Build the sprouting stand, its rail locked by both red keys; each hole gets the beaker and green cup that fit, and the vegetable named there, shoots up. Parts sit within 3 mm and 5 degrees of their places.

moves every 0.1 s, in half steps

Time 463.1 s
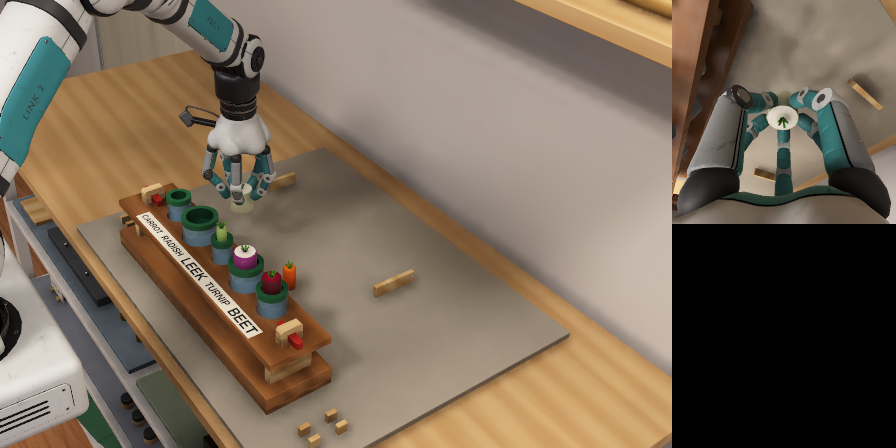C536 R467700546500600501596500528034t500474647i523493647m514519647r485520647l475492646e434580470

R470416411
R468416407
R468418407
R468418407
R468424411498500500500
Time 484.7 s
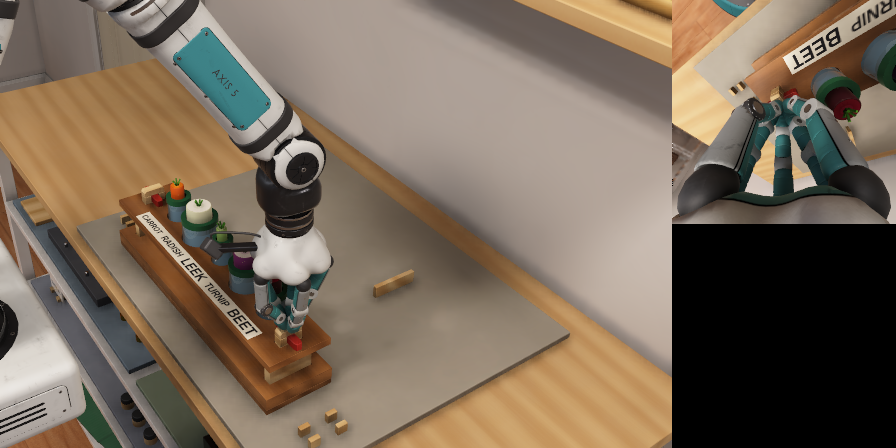C536 R494690453502600501575498566000t500488648i511493648m505502650r495504650l490494651e434550420

R495536494m495495497r509494495l507507495
R495538494i495506496m496495497l506507495
Rr508494496
Ri495507495m497496497l506507495
Ri495507496m497497497r506495497
Rm497498497l506507496
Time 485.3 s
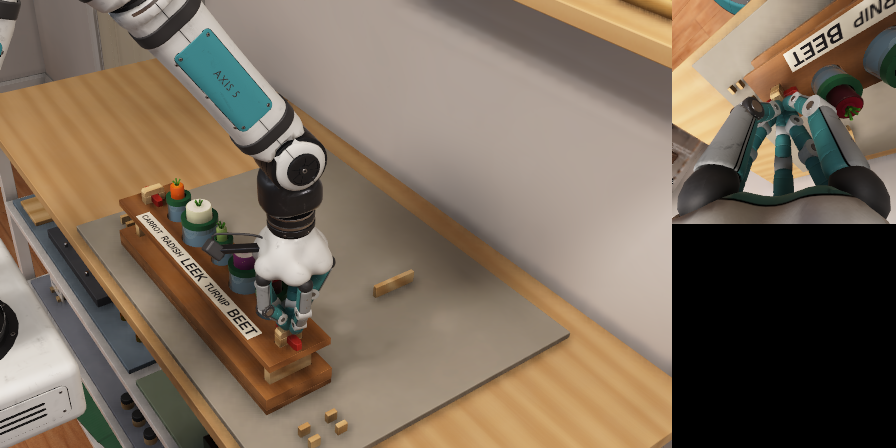C536 R495690453503600501575497566000t500488647i514491648m507500649r497502649l488494650e435551420

Ri495508496m497498497r504496497
Rm498498497r504496497
R489536493i495508496
R489534493t500503498i498507497m503500500r501499499l505506496
R489526489t500478507i521499506m519521508r486520507l479498505
R489516489t500442507i558486506m540550508r464550507l445487504
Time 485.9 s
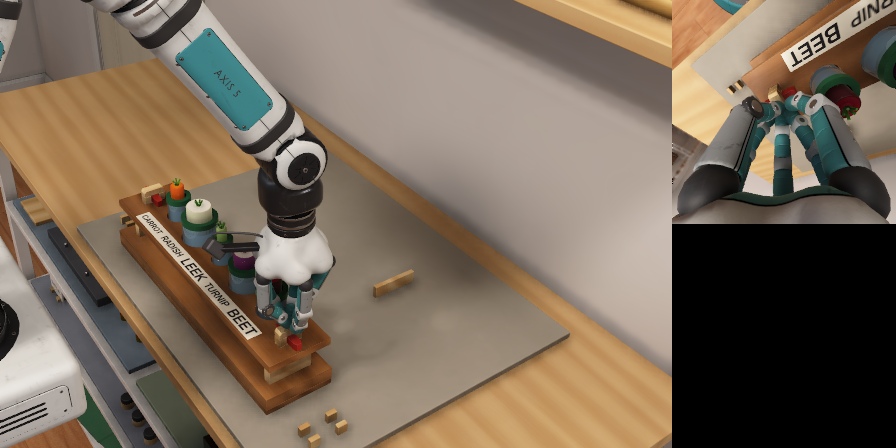C536 R494690453503600501575497566001t500486647i518494649m507501648r495502649l485494651e434551420

R491502491t500429502i573479497m551565501r452565501l429480497
R494488497t500441496m554573493r453564492l438480490
R500468500t500465491i529490490m535555485r472540488l464488489
R500440498t500485494i510496495m511522491r487520491l485494494
R495426494t500493497m499505497r495509494l496498498
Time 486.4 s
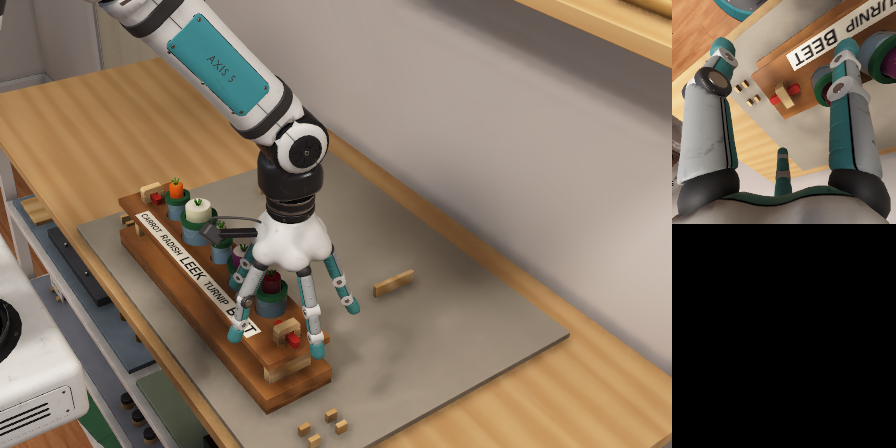C536 R493682452501600500575500566158t500409647i587474648m558573647r448567650l411473647e429548417

R491420493i501498498m497500500r497505496l501499500
R485422488t500501500
R480430484i503498498m499501499r499503498l502500500
R478442482i503498497
R480454484i504498497m499501500r501501500
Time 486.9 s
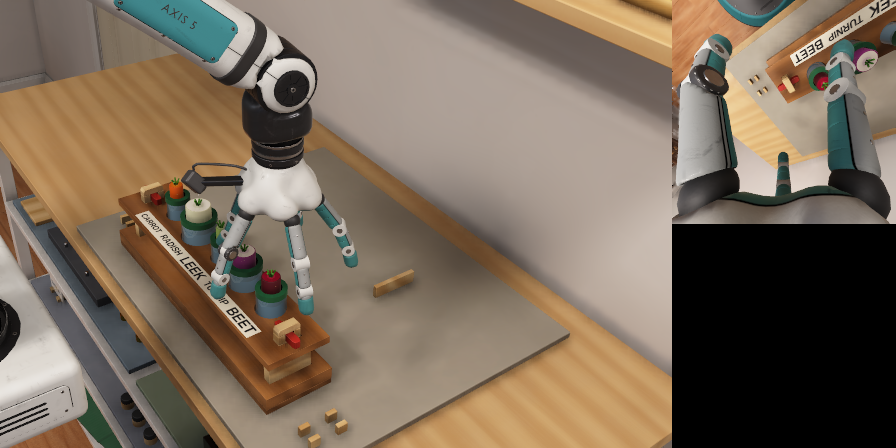C536 R489663449501600500575499566158t500409646i583474650m555572647r446573647l413473647e413545409

R487470487i504498497
R491482493i504499497m499500500
Ri504499497
Rt500501501i504499497m499500500l501499500
Ri504498497m499500500
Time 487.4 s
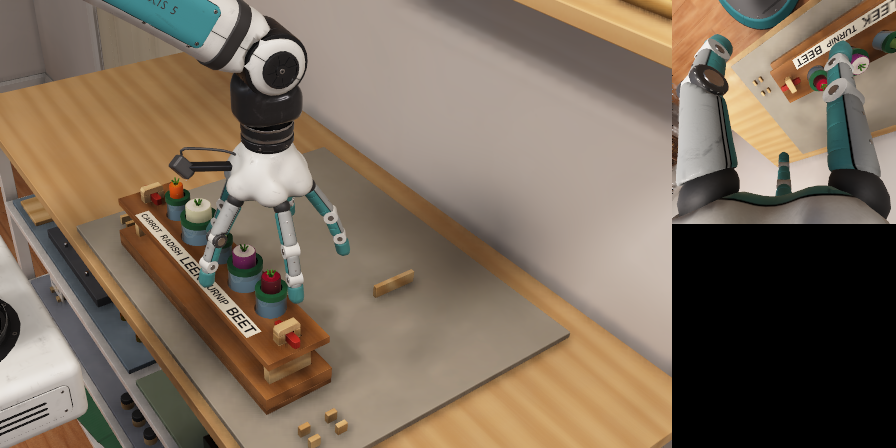C536 R487658448501600500575500566158t500409646i581474650m554573647r447573647l414473647e409544407

Ri504498497
Ri504498497
Ri505499497
Ri505499496
hold
R500500498
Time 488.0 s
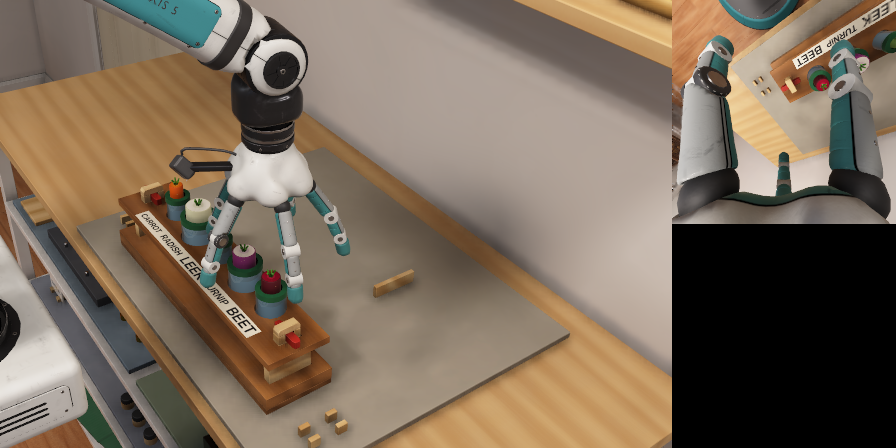C536 R487658448500600500575500566158t500410647i583473649m553572647r447573647l414472647e409544407

hold
hold
R496486502
R489476511
R470488539
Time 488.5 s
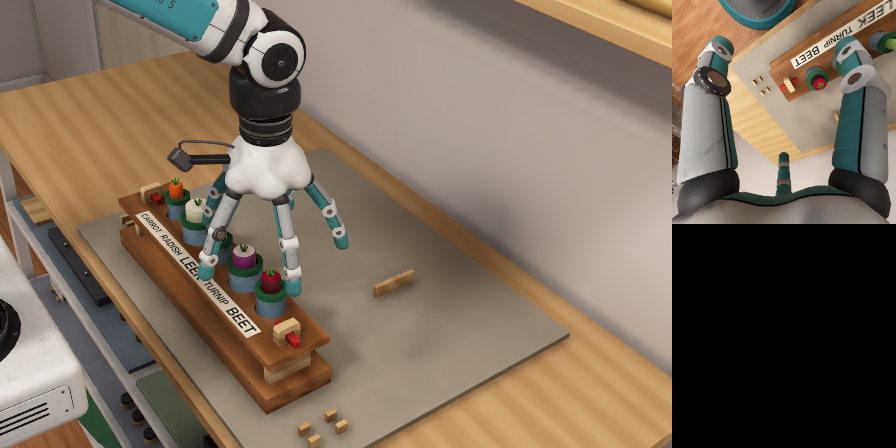C536 R486656449501600500575500566158t500410647i586473647m553572647r447573647l414472647e408544406

R451508568500498500500
R437522587500494502500
R432530594502494502500
R432532596502494500500
R430532594502494500500
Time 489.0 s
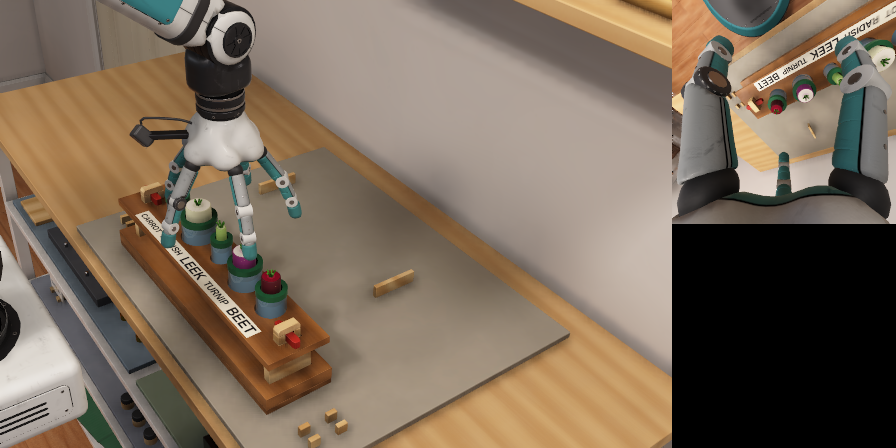C536 R469661473501600499572500569158t500410647i586473647m553572647r447573647l414472647e410544410

R430532594502494502500
R432530596502494502500
R432530596502494502500
R430530596502492502500
R430532596502492502500
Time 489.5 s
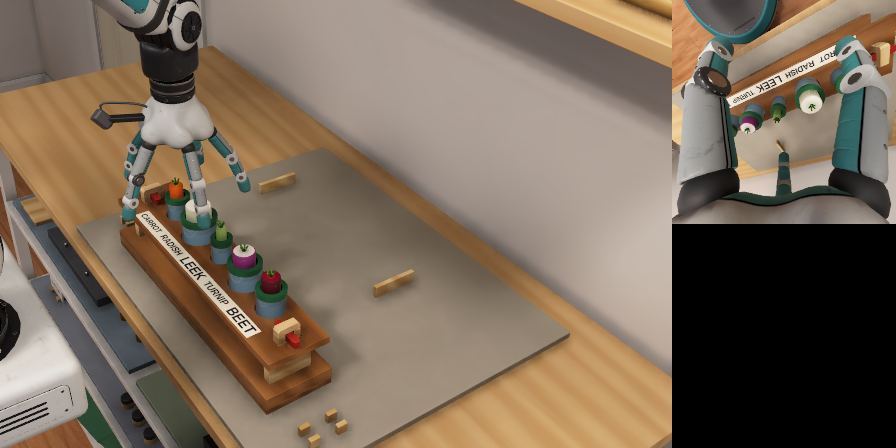C536 R450670499501600499568500573158t500410647i586473647m553572647r447573647l414472647e415547425

R432532594502494502500
R432530594502494502500
R432530596502492500500
R430530596502492500500
R430530596502494502500
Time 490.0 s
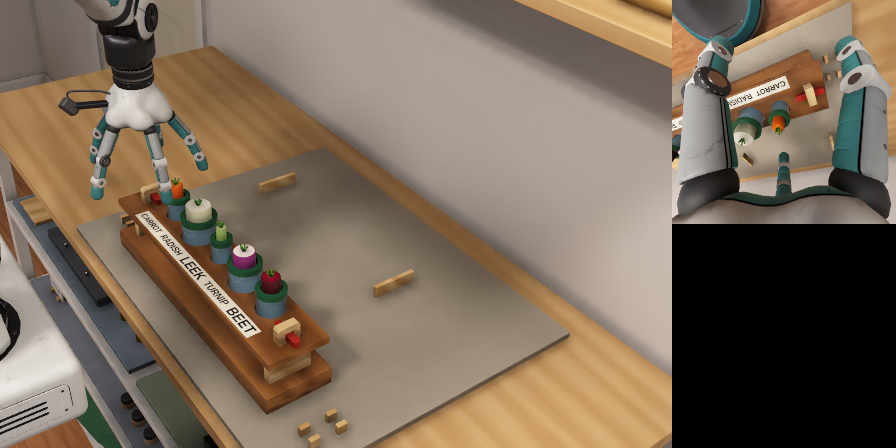C536 R430679526501600499563500578158t500410647i586473647m553572647r447573647l414472647e414555446

R432530594502494502500
R432532594502494502500
R430530596502494502500
R433532592
R447544572502496500500
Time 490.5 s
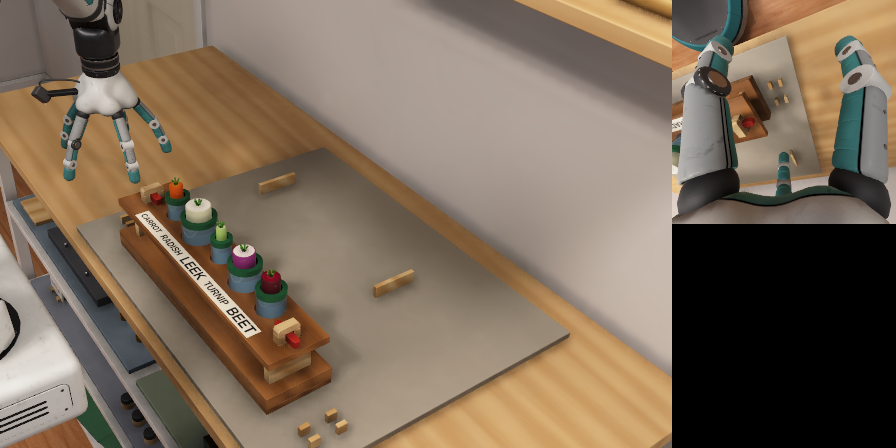C536 R411688552500600499559501581158t500410647i586473647m553572647r447573647l414472647e408569467

R463552550
R482548524
R496538502
R505524491
R507512489
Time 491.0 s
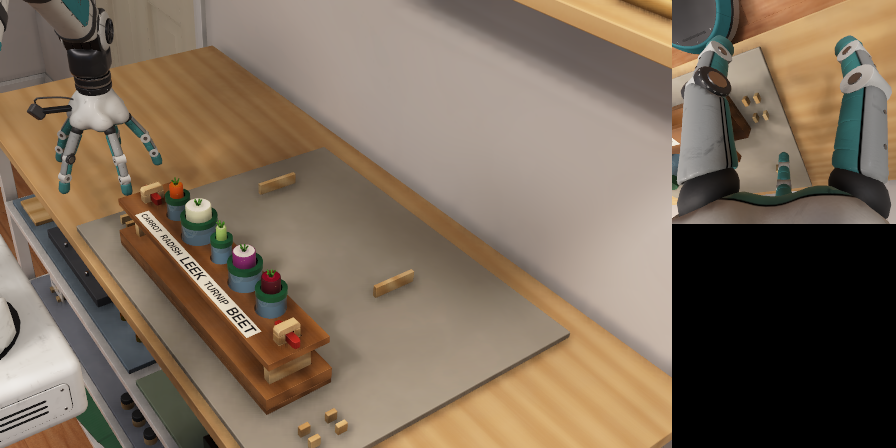C536 R406699559500600500558500581158t500410647i586473647m553572647r447573647l414472647e406578475

R507504489
R505500489
R505498489
R503498492
R501498494
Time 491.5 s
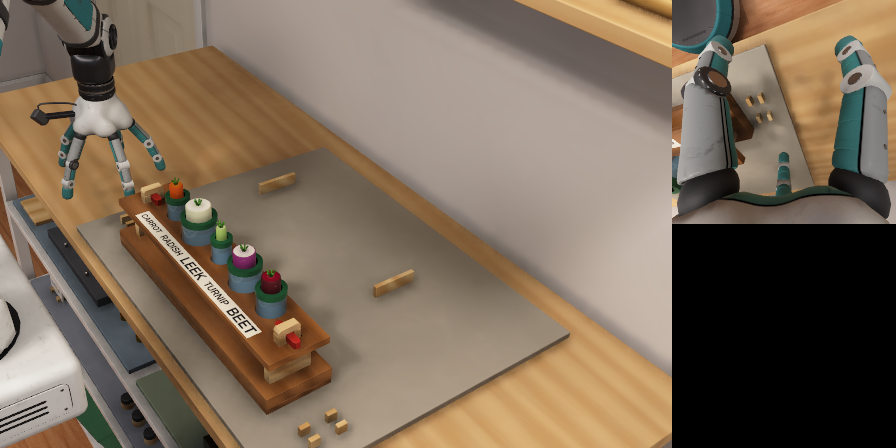C536 R408700557500600500558500581158t500410647i586473647m553572647r447573647l415472647e407577474

hold
Rt500500499l499500499
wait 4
R500496496
Rl499500500
R500496496
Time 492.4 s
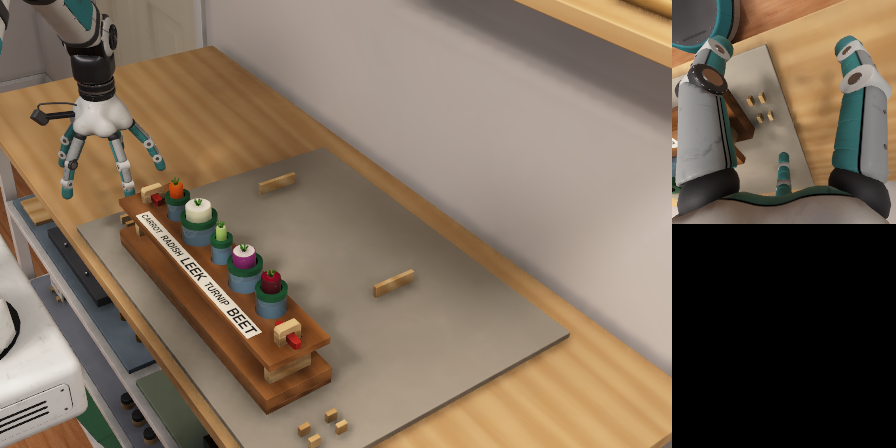C536 R408700556500600500558500581158t500410646i586473647m553572647r447573647l415472647e407577474

hold
Rl498500499
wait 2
R502498496
R501498494
R501496494
Rl497499499
R502498496l496498499
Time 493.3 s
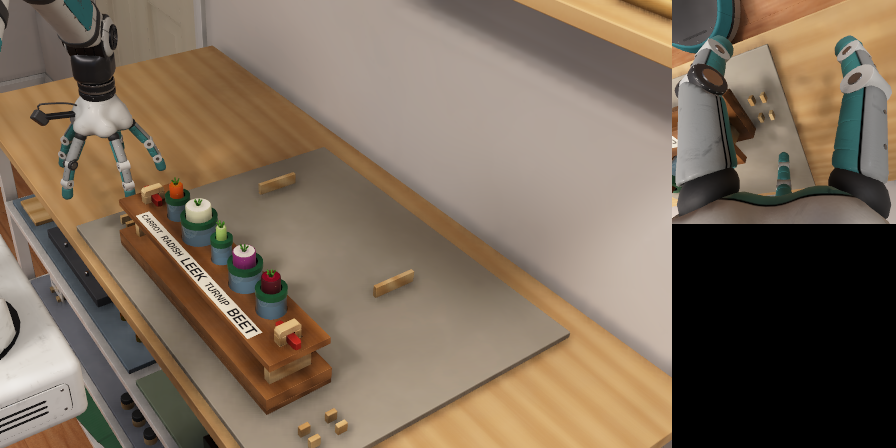C536 R408700556500600500558500581158t500410646i586473647m553572647r447573647l416473647e407577473

hold
Rl495498498
hold
Rl494498497
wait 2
R501498494l493498497
R503498492
Rl492497496
hold
Rl491497496
hold
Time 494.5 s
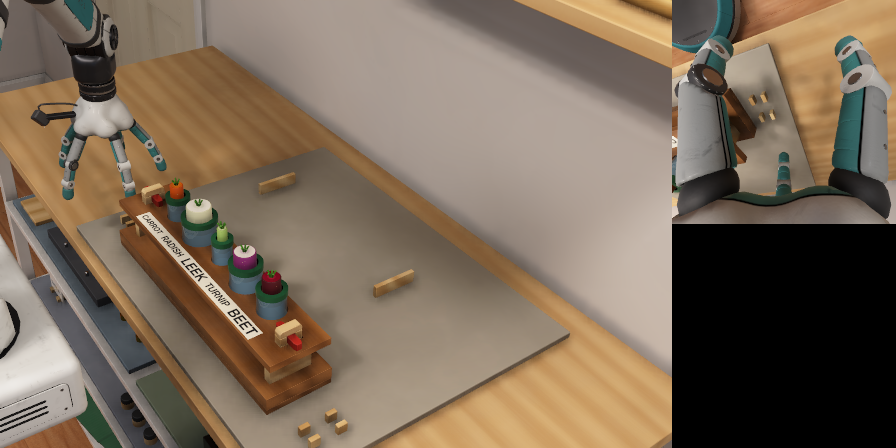C536 R408700556500600500558500581158t500410646i586473647m553572647r447573647l417473648e407576473

Rl490497496
Rl490497495
Rl489496495
hold
R500498496l489496495
R498498498l489496494
R496498502
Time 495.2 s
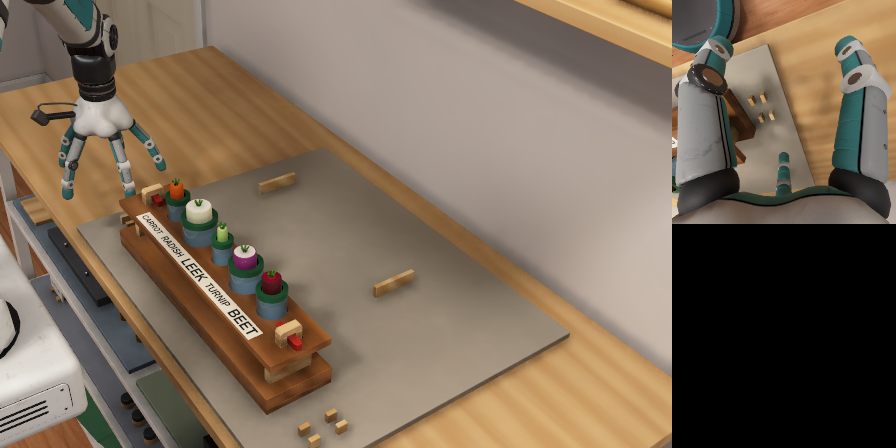C536 R408700556500600500558500581158t500410646i586473647m553572647r447573647l415472647e407576473

R494498505l490497495
R494498505
R494498503
R496496500l496499498
Rl499500499
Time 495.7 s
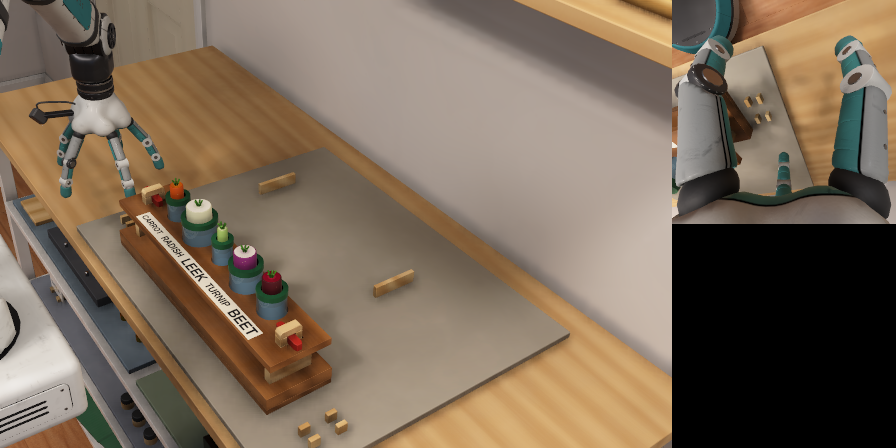C536 R407700558500600500558500581158t500410646i586473647m553572647r447573647l408470643e406578474

Rl501500500
R500498498l502501501
R498498500l505502503
R493496507l506502503
R489488511
R489468511
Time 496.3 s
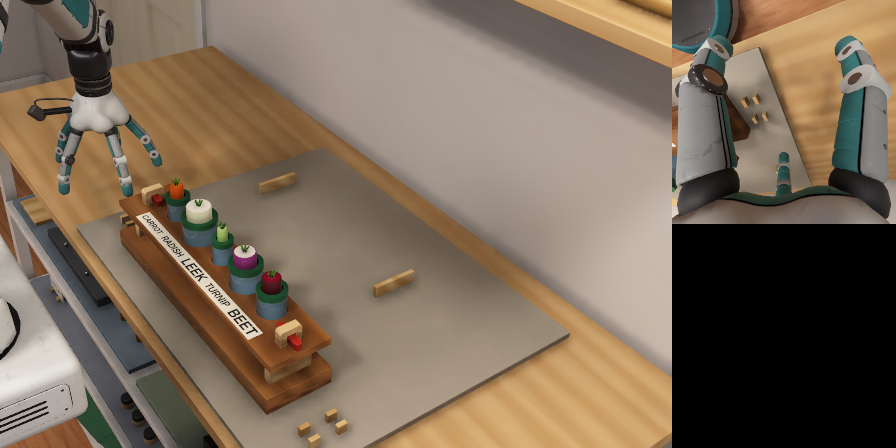C536 R406699559500600500558500581158t500410646i586473647m553572647r447573647l413472646e406579475

R491444509
R496426500
R503420492500502500500
R510426481500512500500
R515436472500524500500
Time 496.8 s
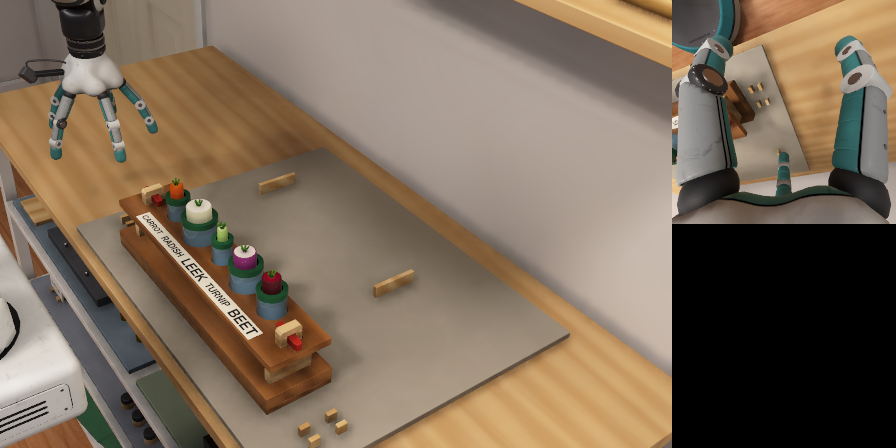C536 R406681559500600500561500579158t500410646i586473647m553572647r447573647l414472646e406571468

R519448468500532500500
R521458468500534500500
R519464468500534500500
R519464468500534500500
R519464468500534500500
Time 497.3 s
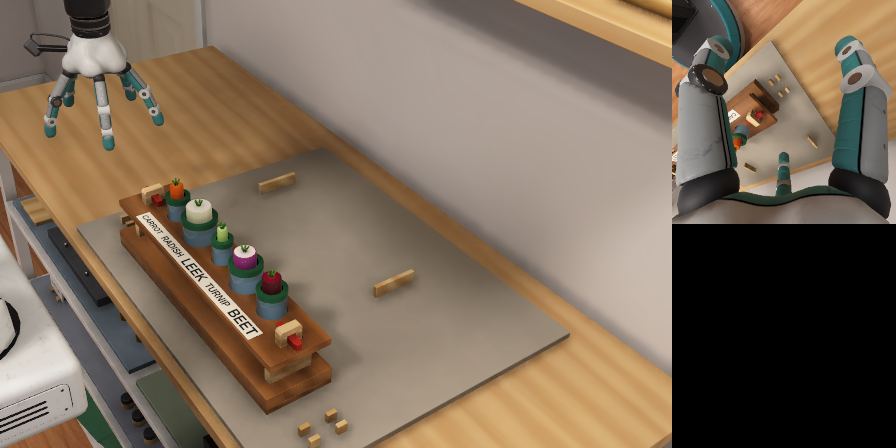C536 R411670551500600501583500556158t500410646i586473647m553572647r447573647l414472646e408562459

R519466470500534500500
R519464468498534500500
R520464466498534500500
R519466468500530500500
R517468472500524500500
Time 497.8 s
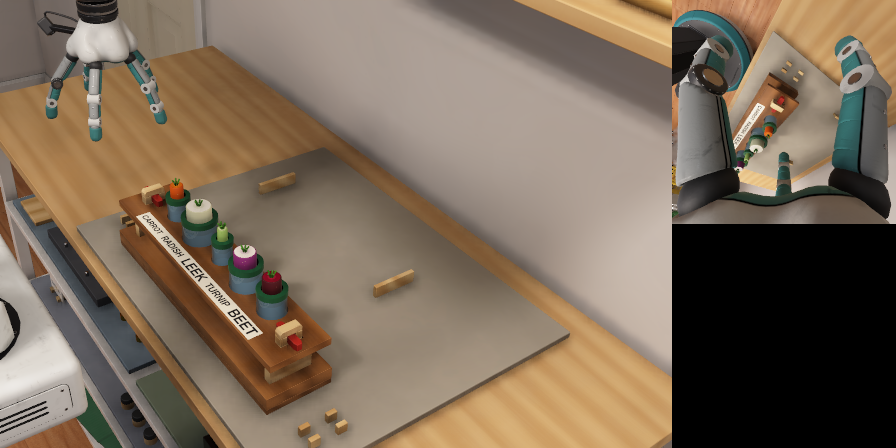C536 R417661543500600500596500527158t500410646i586473647m553572647r447573647l414472646e409556450

R512474479500516500500
R508484483500508500500
hold
R502496496
R500496498500500500500
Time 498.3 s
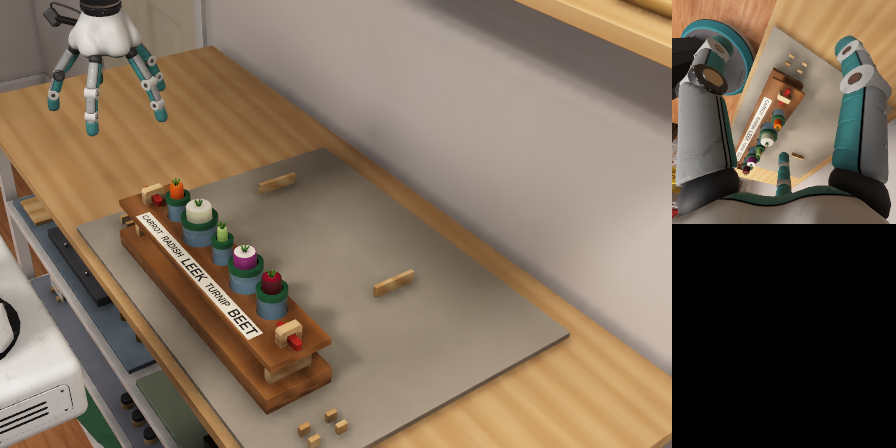C536 R419657540500600500598500519158t500410646i586473647m553572647r447573647l414472646e410554446

hold
hold
hold
hold
hold
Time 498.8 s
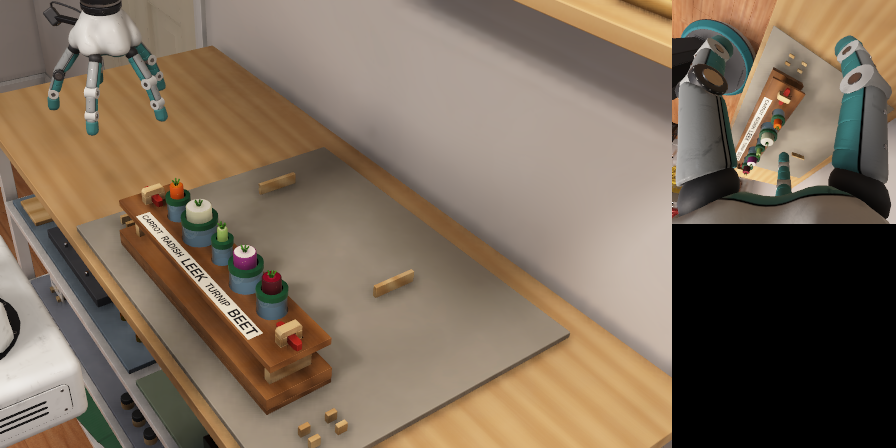C536 R419657540500600500598500519158t500410646i586473647m553572647r447573647l414472646e410554446

hold
hold
hold
hold
hold
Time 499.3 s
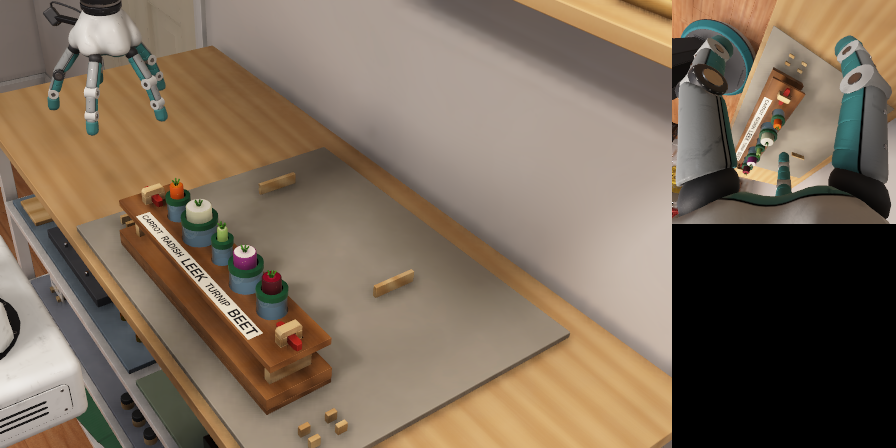C536 R419657540500600500598500519158t500410646i586473647m553572647r447573647l414472646e410554446

done
